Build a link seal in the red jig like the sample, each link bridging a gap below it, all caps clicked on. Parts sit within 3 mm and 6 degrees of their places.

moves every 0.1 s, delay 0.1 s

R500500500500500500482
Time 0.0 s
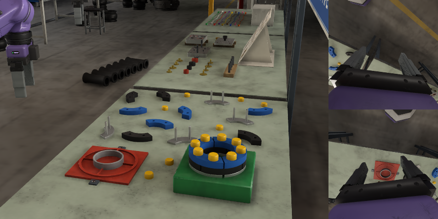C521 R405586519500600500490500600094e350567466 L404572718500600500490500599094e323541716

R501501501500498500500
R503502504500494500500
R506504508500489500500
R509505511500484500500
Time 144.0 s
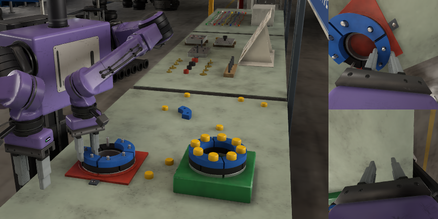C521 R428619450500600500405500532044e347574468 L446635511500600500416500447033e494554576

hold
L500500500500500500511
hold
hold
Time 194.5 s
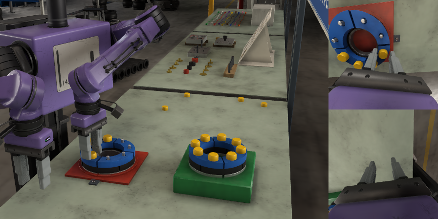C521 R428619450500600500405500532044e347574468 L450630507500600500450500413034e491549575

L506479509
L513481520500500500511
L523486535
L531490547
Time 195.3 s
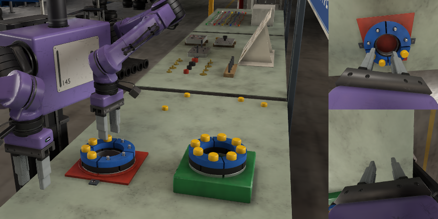C521 R428619450500600500405500532044e347574468 L464621528500600499450499413045e508540598

L539500562
L539500561e521493568
L539500562
L539500561
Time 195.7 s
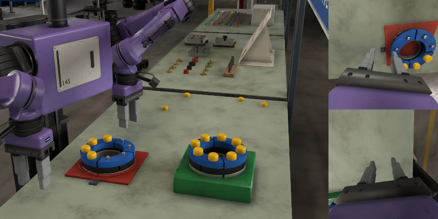C521 R428619450500600500405500532044e347574468 L477621548500600499450499413045e516538620

L539500562
L539500561
L539500562
L539500561
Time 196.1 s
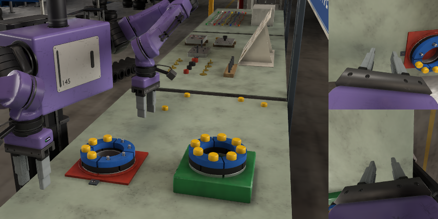C521 R428619450500600500405500532044e347574468 L489621568500600499450499413045e517540646

L539501562
L538501562
L537500563
L535500563501500499500
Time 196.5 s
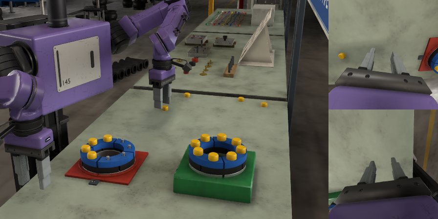C521 R428619450500600500405500532044e347574468 L500621585500600499450499413045e512547667

L532500564
L528501564e452599551
L524501565e445594538
L521502568
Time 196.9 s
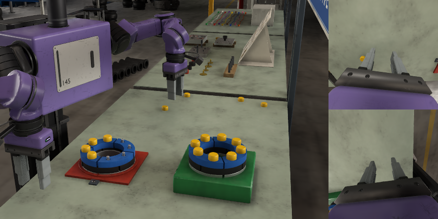C521 R428619451500600500405500532044e347574468 L511621606501600498450499413045e499573689

L518502571
L516502573
L513502574
L512503574
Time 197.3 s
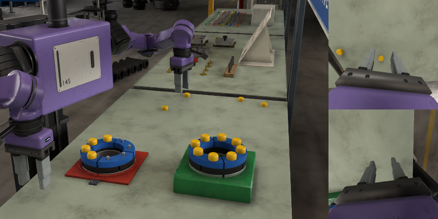C521 R428619450500600500405500532044e347574468 L518621631500600498450499413045e473594699

L511506574
L511510573
L510517571
L510523566
